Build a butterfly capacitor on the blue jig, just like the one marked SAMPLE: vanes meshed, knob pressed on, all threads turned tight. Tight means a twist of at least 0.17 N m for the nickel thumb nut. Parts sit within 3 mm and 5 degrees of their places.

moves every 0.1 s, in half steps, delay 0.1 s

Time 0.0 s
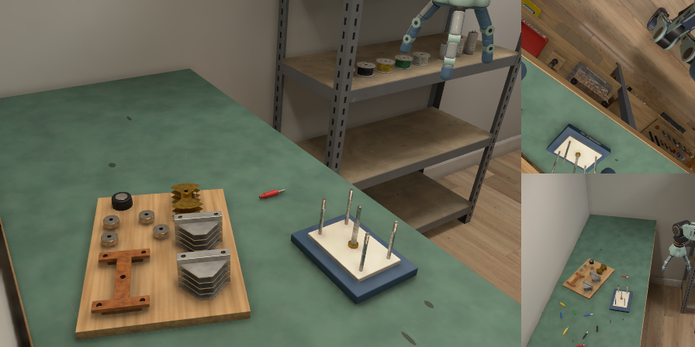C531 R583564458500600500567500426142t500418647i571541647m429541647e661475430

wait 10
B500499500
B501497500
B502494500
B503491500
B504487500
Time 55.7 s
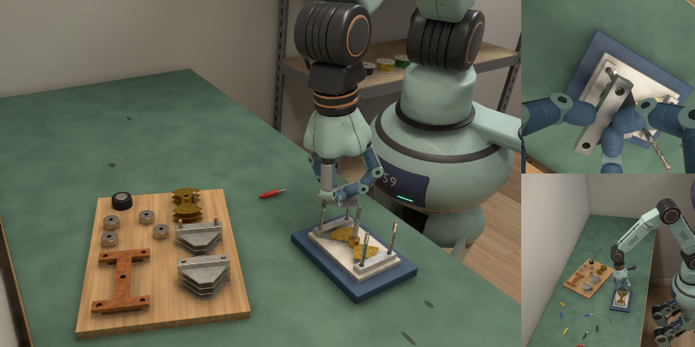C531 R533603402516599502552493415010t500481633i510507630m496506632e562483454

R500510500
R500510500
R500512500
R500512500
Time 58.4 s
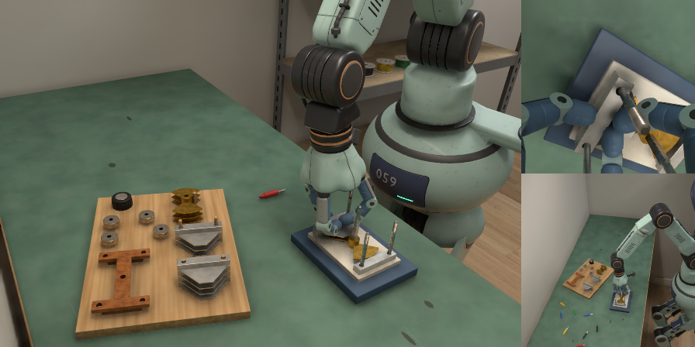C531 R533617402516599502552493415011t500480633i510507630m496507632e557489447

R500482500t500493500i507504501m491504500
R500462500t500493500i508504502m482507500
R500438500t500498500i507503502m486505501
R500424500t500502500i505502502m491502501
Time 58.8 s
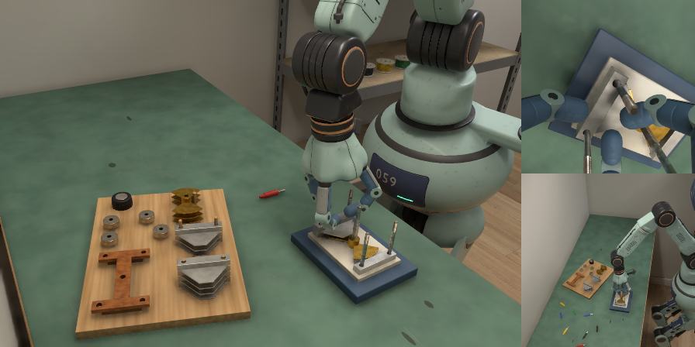C531 R533611402516599502552493415028t500473633i517511631m485512632e559487449

R493430497500502500500
R484444491498504500500
R459470475498506502500
R431492460499512504500
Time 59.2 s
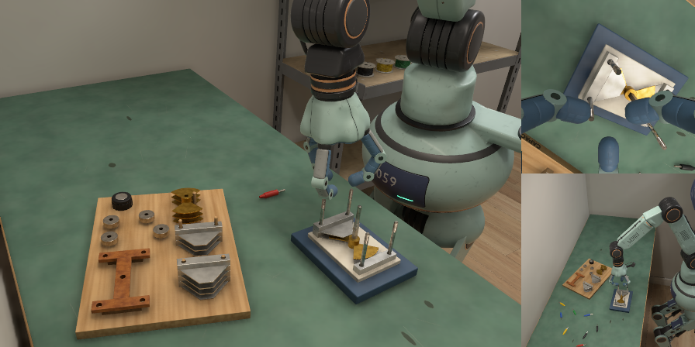C531 R530597401515599500551493414032t500476633i520512632m479512633e563482456

R408502446499518506500
R394504436498524509500
R390514433498526511500
R392530435498526511500
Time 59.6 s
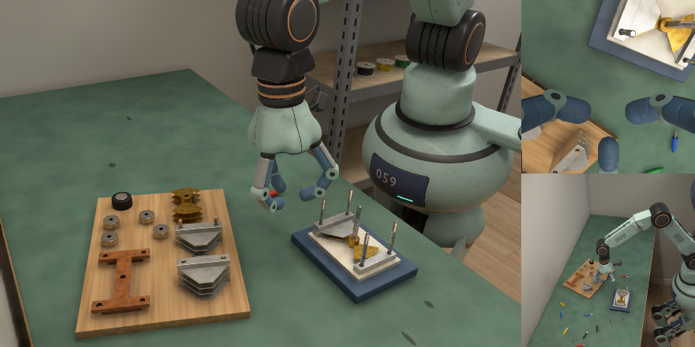C531 R509597389510599498538494408032t500476633i520512632m479512633e555489448

R396548436498524511500
R406556442498520511500
R431550458498514509500
R457534476497508507500
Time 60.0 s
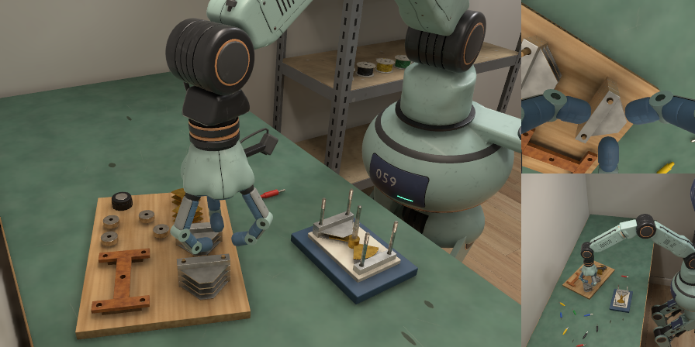C531 R487607377503600497522496403032t500476633i521512632m479512633e542506437

R482514489
R495504495
hold
hold
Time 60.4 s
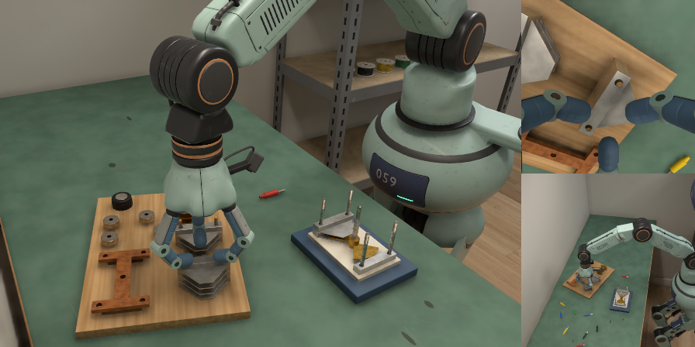C531 R483610374501600496520496402032t500476633i521512632m479512633e538512434

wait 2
R502500502
R502498502
R502498500
hold
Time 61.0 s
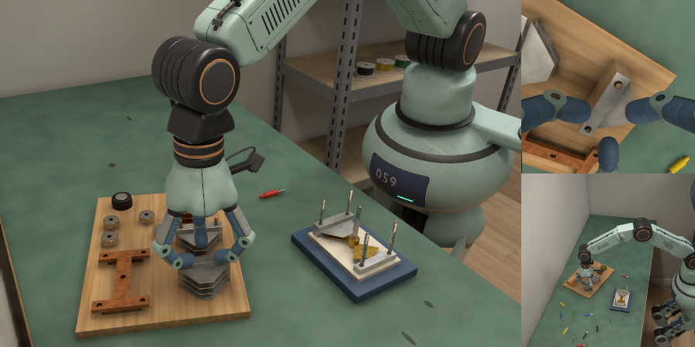C531 R484610374501600496520496402032t500476633i521512632m479512633e539512434

hold
hold
R498510500500502500500
R498520500
R500522500
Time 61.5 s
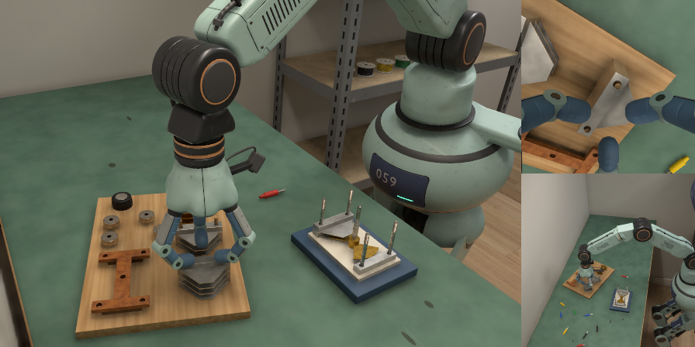C531 R484611374501600496520496402032t500476633i521512632m479512633e539512434

R500518500
R500512500
hold
R500502500
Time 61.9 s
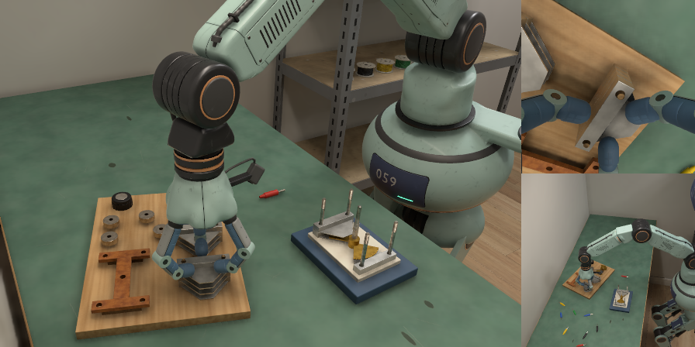C531 R484615374501600496519496402032t500476633i521512632m479512633e538514433

hold
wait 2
Rt500506500i496497500m504497500
hold
R502502502i496497500m504497500
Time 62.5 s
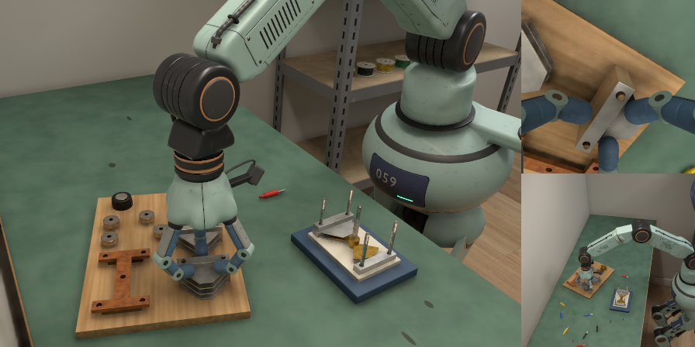C531 R484615374501600496519496402028t500479633i519511633m481511633e538514433

Rt500504500i496498500m505497500
R500500500t500498500i496498500
Ri496497500m500500499
Ri495497499m499501499
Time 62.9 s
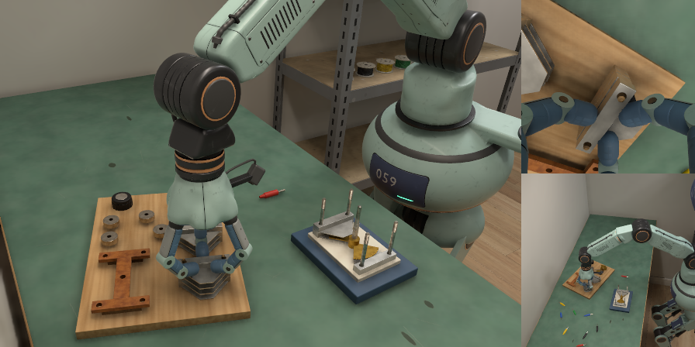C531 R484615374501600496519496402020t500480633i515509633m485509633e538514433

Ri496497500m498501500
Rt500503498i498499498m503498499
Rt500505497i497497496m507496497
R500492500t500505497i497497496
R500474500t500505498i497497497
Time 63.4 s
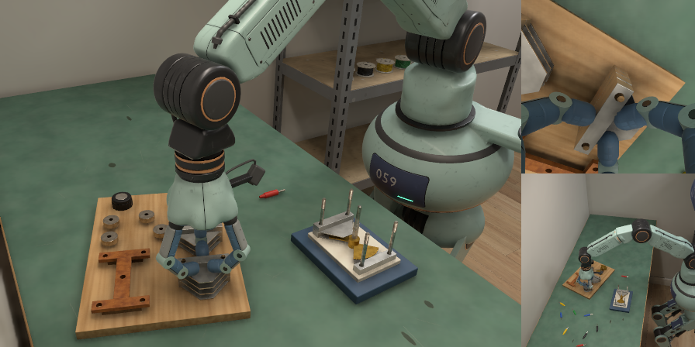C531 R484615374501600496519496402017t500480632i511507632m486508632e538514433

R504450501500510500500i497497498m502498499
R513426504500524500500
R527424505500548500500m501497499
R544442508500576500500
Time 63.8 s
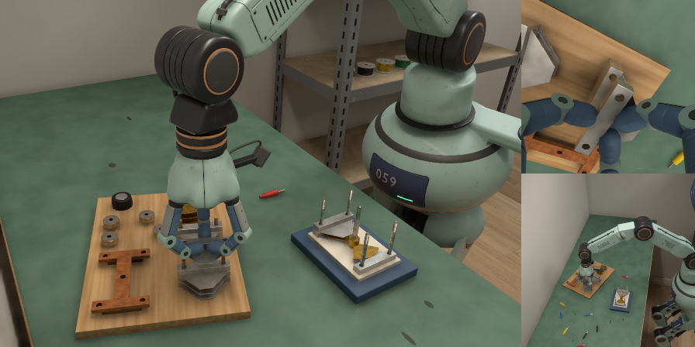C531 R485605375500600495511495401014t500481632i510508631m489508631e541509436

R563466513500596500500
R580486515500606498500
R588498516500608498500i499496499
R593500517502610498500
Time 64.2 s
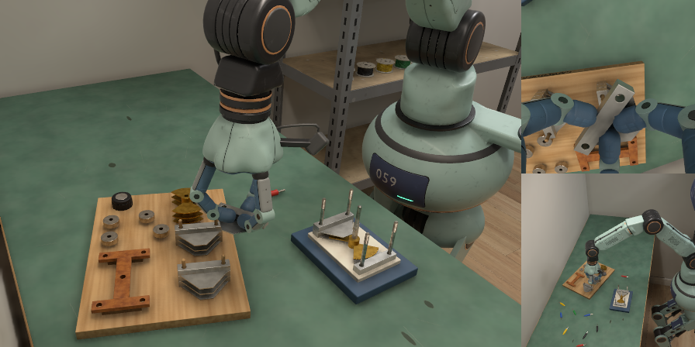C531 R498596377497600496447495415014t500481632i510508631m489508631e550497441

R595500519502608498500
R593500519500608498500
R593498519500608498500
R593498517500610498500
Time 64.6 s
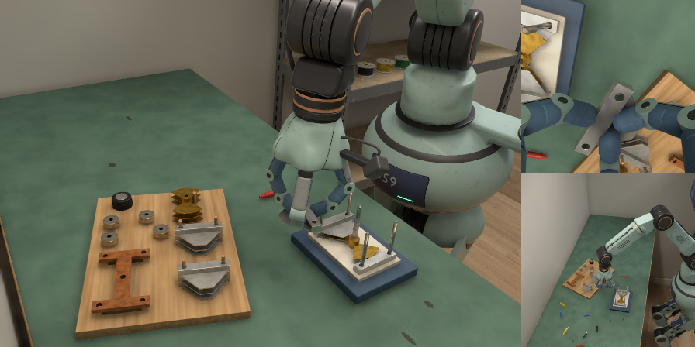C531 R519597381495600499402495481013t500481632i510507631m489508631e560489445

R586500516502610498500
R578500516502610498500
R559504511502596500500i499496498m500497499
R540512509500576500500
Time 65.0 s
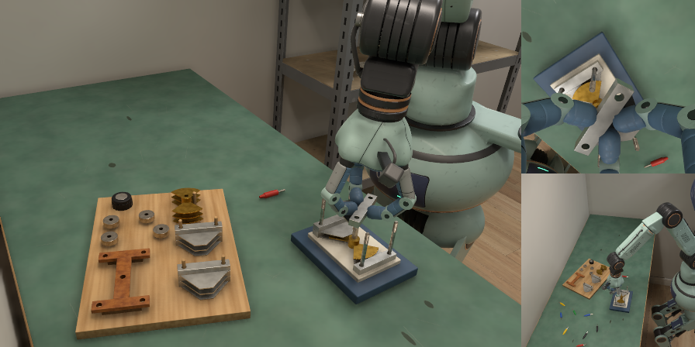C531 R538596384496600502419495559013t500481632i510507631m489508631e568484448

R525520505500550498500
R511522502500522498500
R502518500
hold
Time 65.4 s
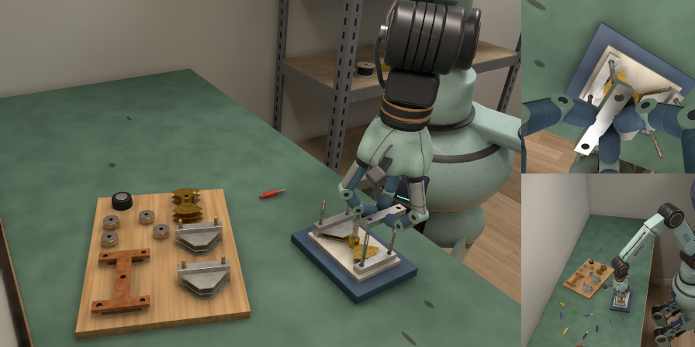C531 R544600385498600504448495585013t500481632i510507631m489507631e569484448

R500502500
hold
Rt500505497i500495499m499497500
hold
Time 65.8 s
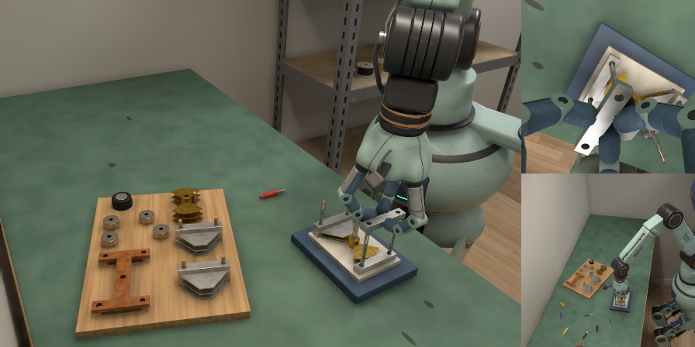C531 R544601385498600504448496585013t500481632i510507631m489507631e569484447

R502502498
R502504498498500502500
R500504498
R500506500
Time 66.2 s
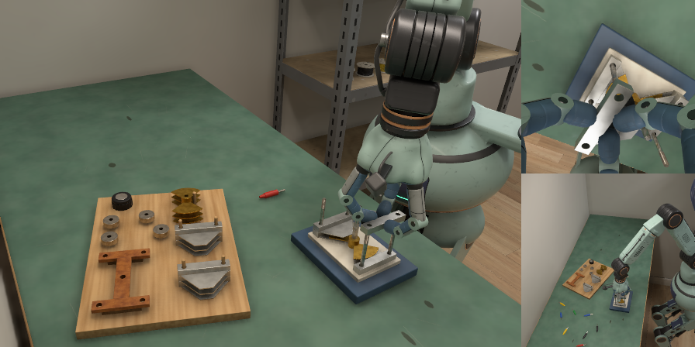C531 R544602385497600503448496585014t500481632i510507631m489507631e569484447

R500508500
R500510500
R500510500
R500512500
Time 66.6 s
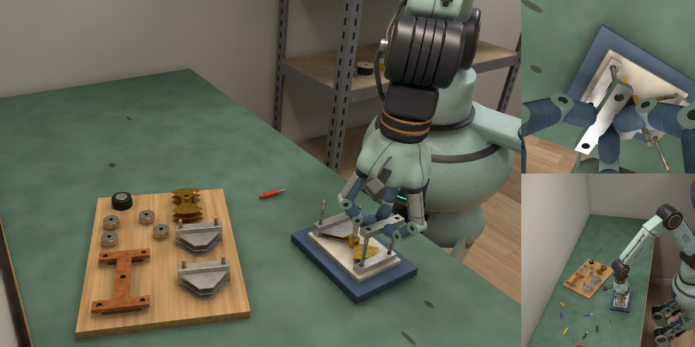C531 R544604385497600503448496585014t500481632i510507631m489507631e569485446

R500512500
R500510500
R500510500
R500512500
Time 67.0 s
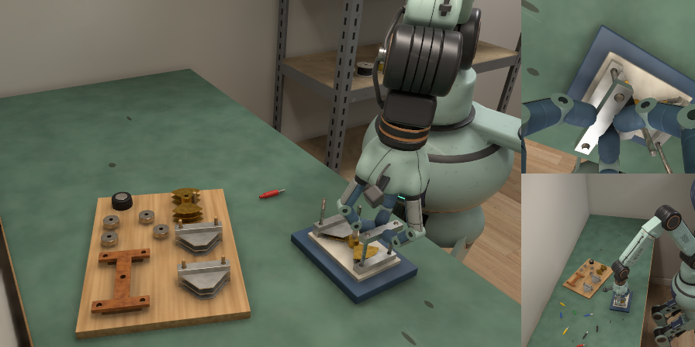C531 R544606385497600503448496585014t500481632i510507631m489507631e568486445

R500512500
R500512500
R500510500
R500510500
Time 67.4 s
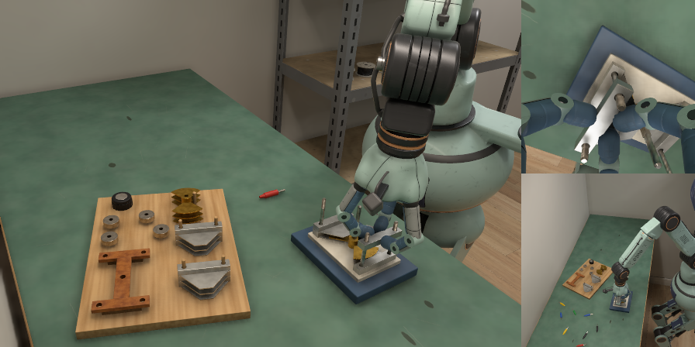C531 R544609385497600503448496585014t500481632i510507631m489507631e568487443

R500510500
R500512500
R500512500
R500512500
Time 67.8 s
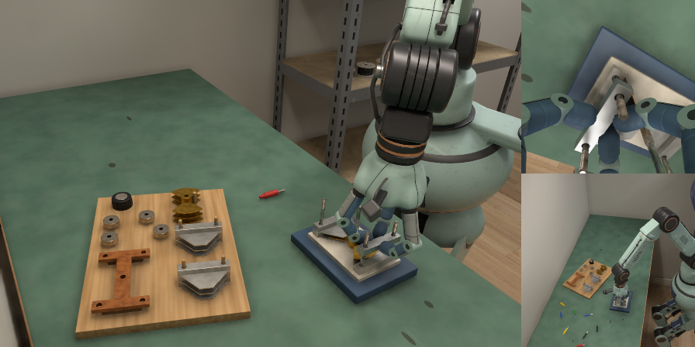C531 R544611385497600503448496585014t500481632i510507631m489507631e567488442

R500510500
R500510500
R500510500
R500512500
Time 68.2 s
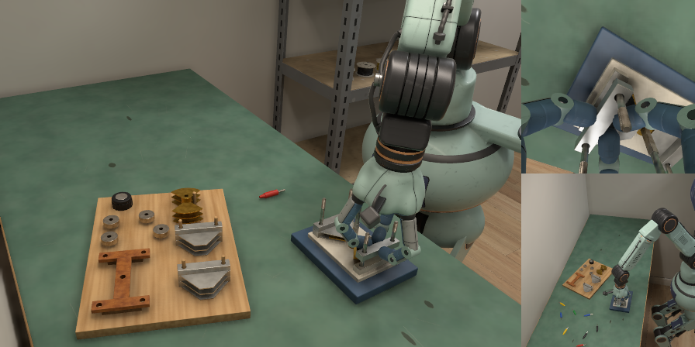C531 R544614385497600503448496585014t500481632i510507631m489507631e567489441

R500512500
R500510500
R500510500
R500510500
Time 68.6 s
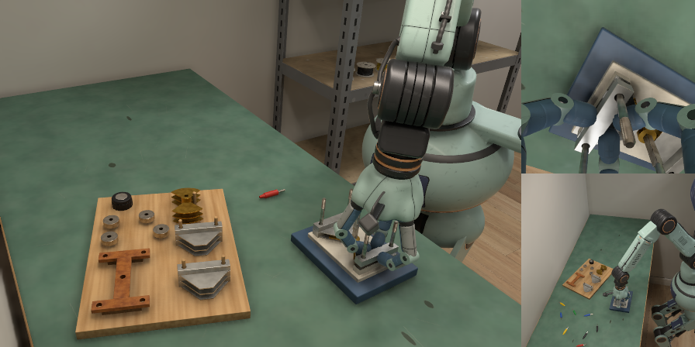C531 R544616385497600503448496585014t500481632i510507631m489507631e566490440

R500508500
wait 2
Rt500503498i500497499
R500500500t500501500i500499500m500499500
Rt500498500i501501500m499501500
R500494500t500496500i503502500m497502500
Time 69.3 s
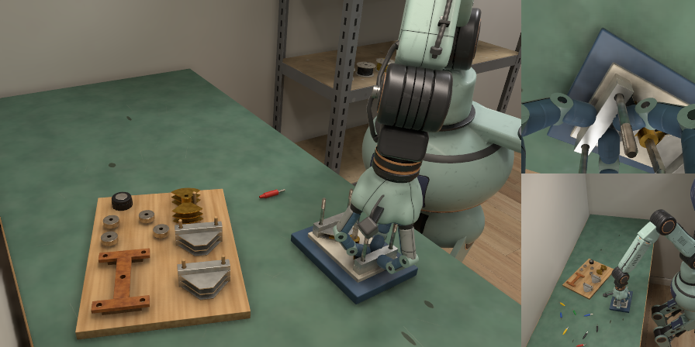C531 R544617385497600503448496585014t500481632i510507631m489507631e566490439

R500480500t500494500i508504500m492504500
R500460500t500494500i510504501m492504501
R500436500t500499500i507503501
R498420500500498500500m497501501
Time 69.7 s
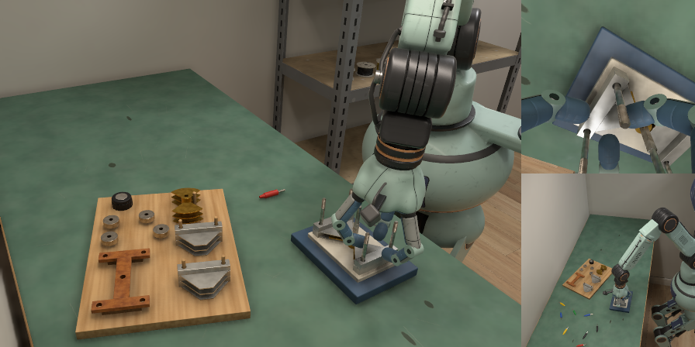C531 R544611385497600503448496585029t500474632i518511632m482511632e567488441

R493430503500490500500
R483448507502478500500i501500500
R460472516502450498500
R434490529500422498500
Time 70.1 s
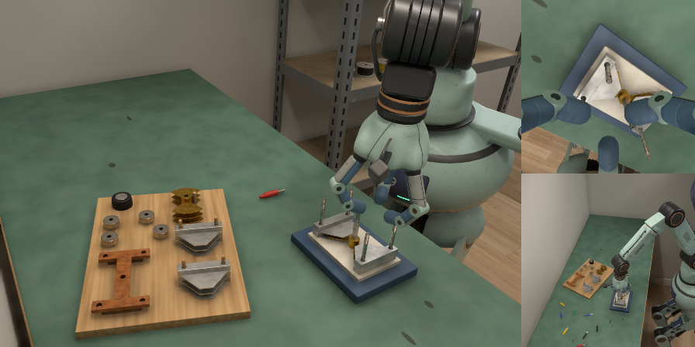C531 R541597386496600502437496577031t500476632i520512632m480512632e569483449

R412500539500404498500
R396500544500394500500m499500500
R387500548500388500500
R389500547500390500500
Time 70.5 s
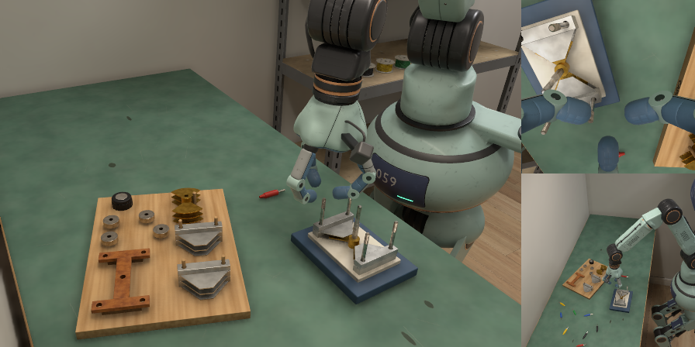C531 R521596395497600500401497514031t500476632i520512632m480512632e564483453

R385502548500388500500
R387504548502388500500
R387516548502386500500
R389532547502388502500
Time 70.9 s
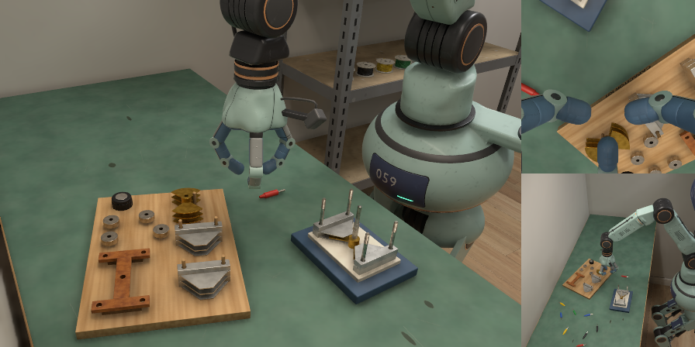C531 R497597406500600498423499436031t500476632i520512632m479512632e554486455

R394550544502390502500
R410558539502396502500
R436550526501422504500
R462534515501448504500
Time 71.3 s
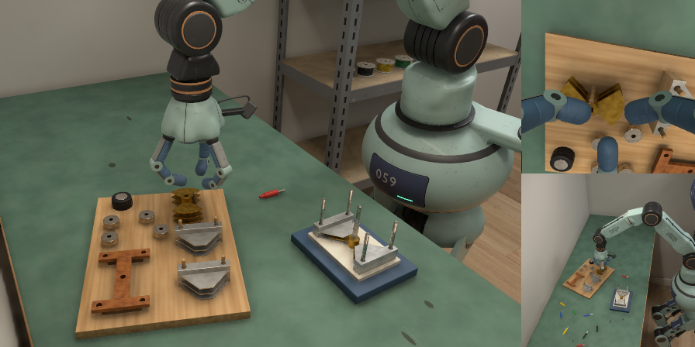C531 R475608416501600500491500400031t500476632i520512632m479512632e539497453

R483516507500474502500
R496504501500492502500
hold
hold
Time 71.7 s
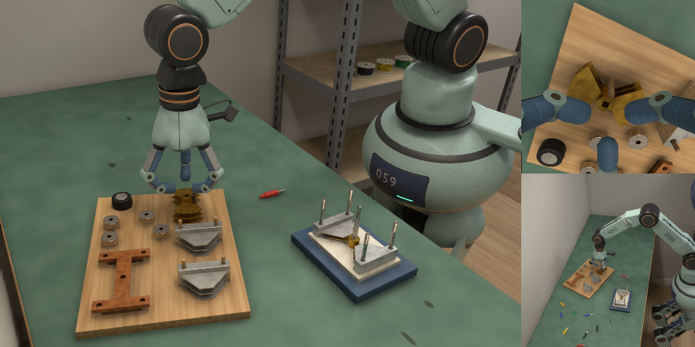C531 R472611417500600500508500400031t500476632i520512632m479512632e535500453

R500514500
R502528500502502500500
R502530500
R500522500
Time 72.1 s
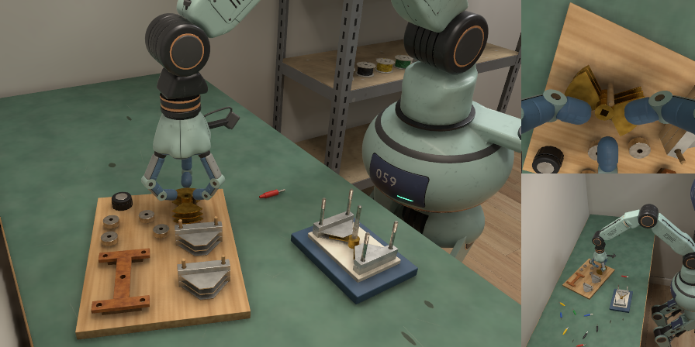C531 R472614417500600501507501400031t500476632i520512632m479512632e535501452

R500514500
R500508500
hold
hold
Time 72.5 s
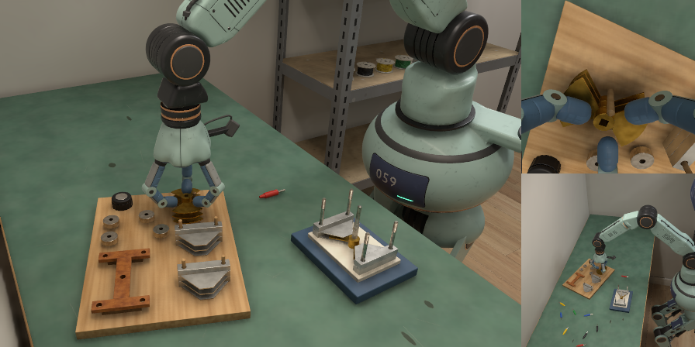C531 R472617417500600501507501400031t500476632i520512632m479512632e533503451

hold
Rt500505500i496498500m504498500
R502500502
Ri496498500m504498500
Rt500503500i496498500m504498500
Rt500503500i496497500m504498500
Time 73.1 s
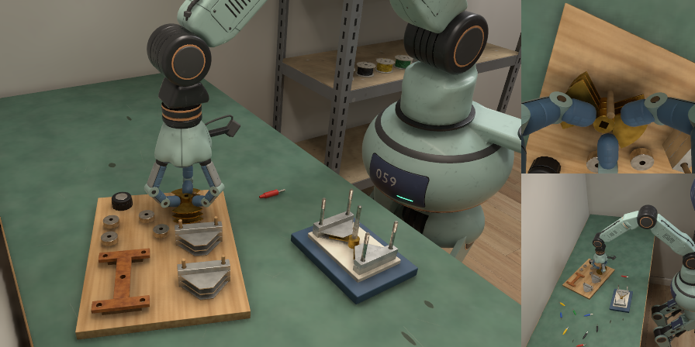C531 R472617417500600501507501400023t500481632i517510632m483510632e534503452

Rt500503500i496497500m504498500
Rt500504500i496497500m504498500
Rt500504500i496498500m504498500
Rt500499500i499500500m501500500
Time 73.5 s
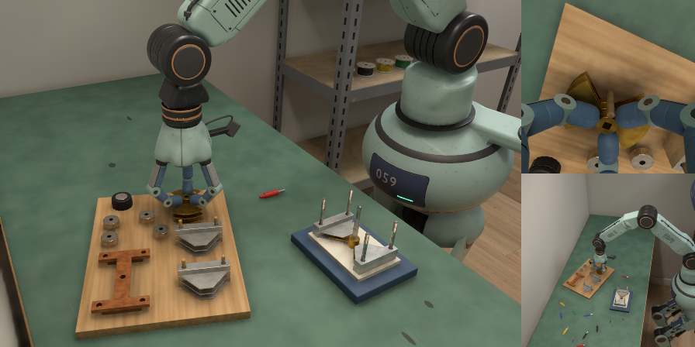C531 R472617417500600501507501400014t500484633i513507633m487508633e534503452

Rt500503498i495497496m505497496
Rt500507494i490494491m510493491
Rt500510493i486492489m514492489
R500490500i488493491
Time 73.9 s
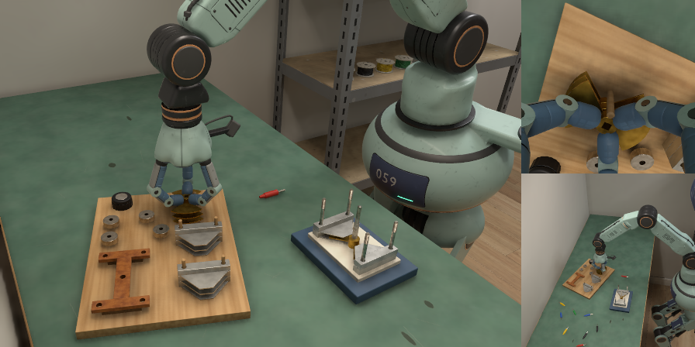C531 R472617417500600501507501400012t500485631i511506631m488507632e534503452

R500470500m513493491
R506446497
R515424495500498500500
R540422486500494500500
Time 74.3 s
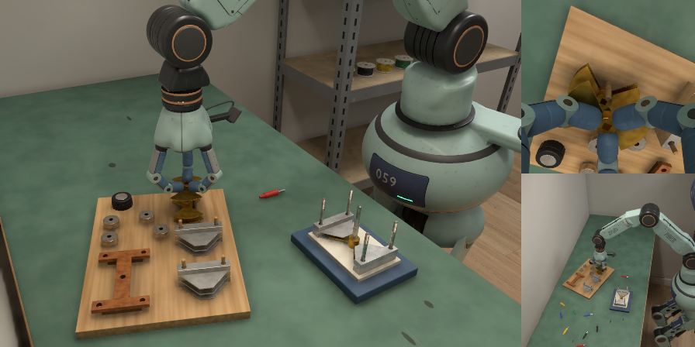C531 R473609417500600501508501400012t500485631i511506631m488507632e536500453

R574434474500488498500
R603456464500482498500
R619482461502478500500
R630496457502472500500
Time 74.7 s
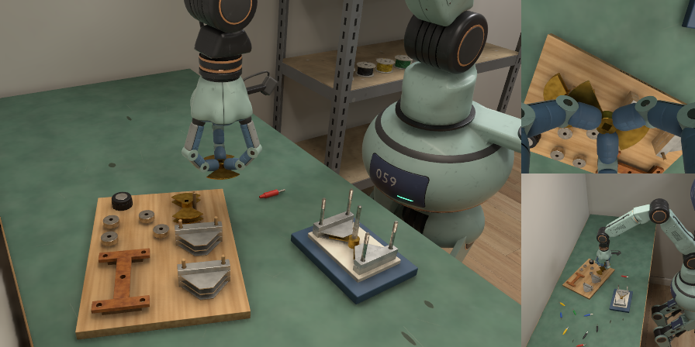C531 R491596411500600500518500402012t500485631i511506631m488507632e548489455

R632500455500468498500
R632500455500468498500
R632500457500472498500
R617500462499478496500
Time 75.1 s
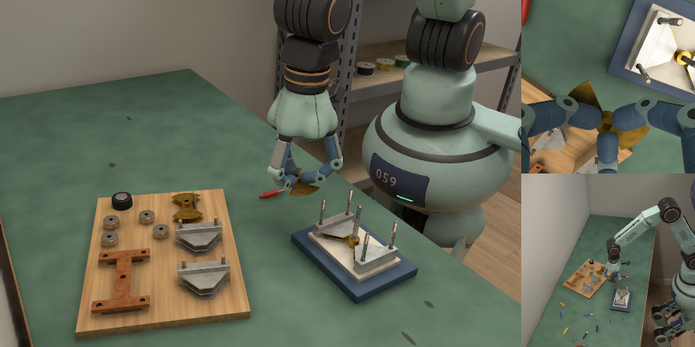C531 R519596400499600501540501408012t500485631i511506631m488507632e562483456

R598502467499484496500
R569508477500490498500
R536518487500494498500
R511518494
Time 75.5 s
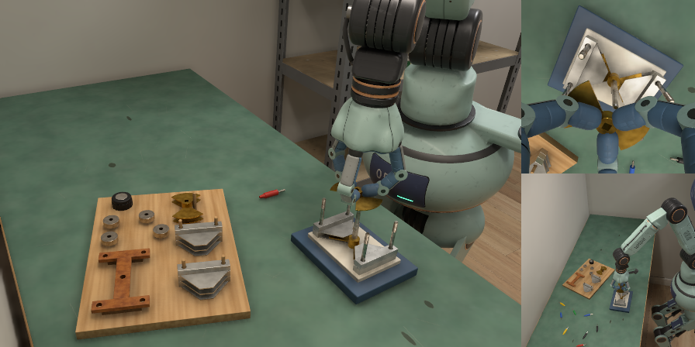C531 R538597394499600501550501413012t500485631i511506631m488507632e569480455

hold
hold
hold
R502502502498500500500
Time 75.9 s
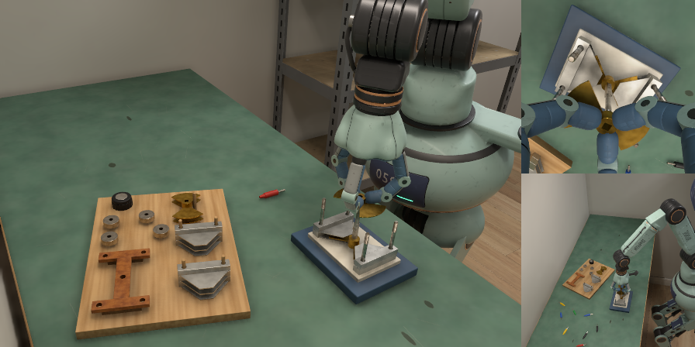C531 R539599394500600500550500413012t500485631i511506631m488507632e568481454

R502504502
R502504500498500500500
R502504500
R500504500
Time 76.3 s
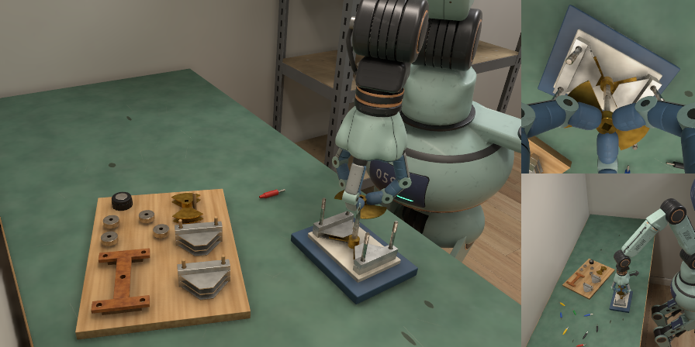C531 R539600394500600499550499413012t500485631i511506631m488507632e568481454

R500508500
R500510500
R500510500
R500512500
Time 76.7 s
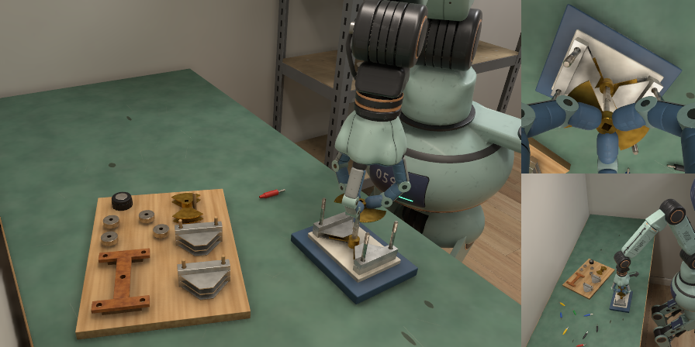C531 R539602394500600499550499413012t500485631i511506631m488507632e568481453

R500512500
R500512500
R500512500
R500510500
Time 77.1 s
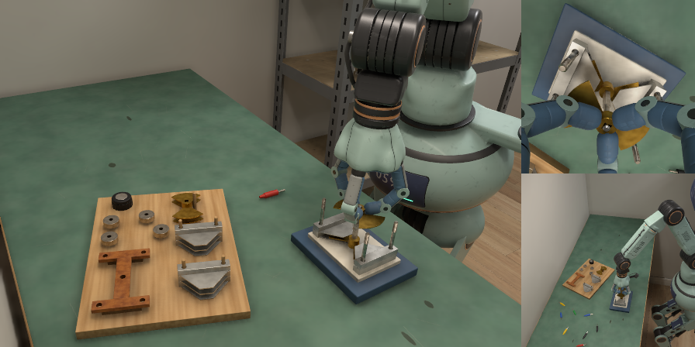C531 R539604394500600499550499413012t500485631i511506631m488507632e567482452

R500510500
R500510500t500508495i489492491m514494490
R500512500
R500512500
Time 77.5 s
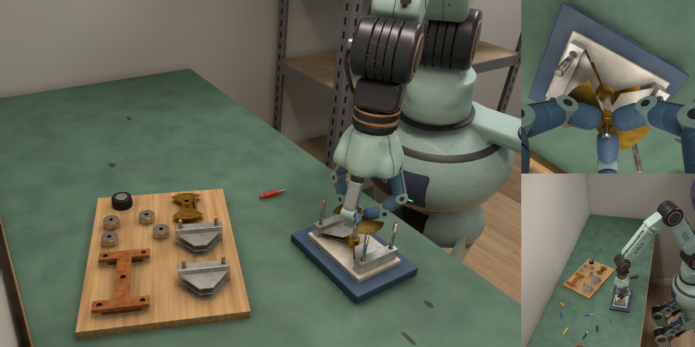C531 R539607394500600499550499413012t500485631i511506631m488507632e567483451

R500512500
R500510500
R500510500
R500510500
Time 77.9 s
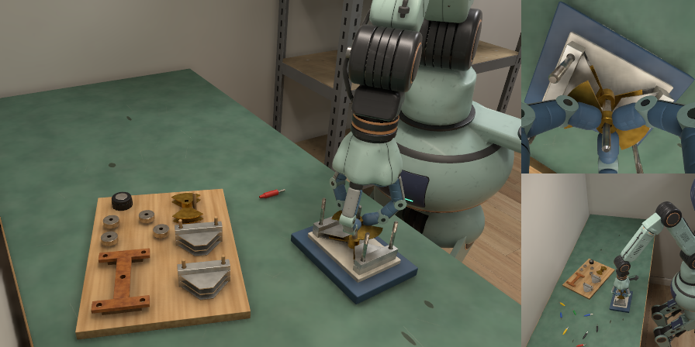C531 R539609394500600499550499413012t500485631i511506631m488507632e566484449

R500512500
R500512500
R500510500
R500510500
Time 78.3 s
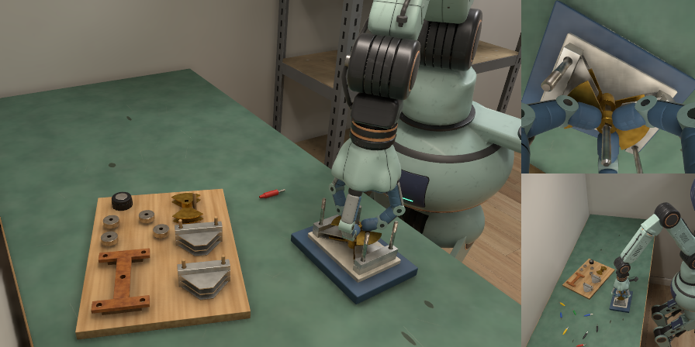C531 R539612394500600499550499413012t500485631i511506631m488507632e565485448

R500510500
R500510500
R500512500
R500512500
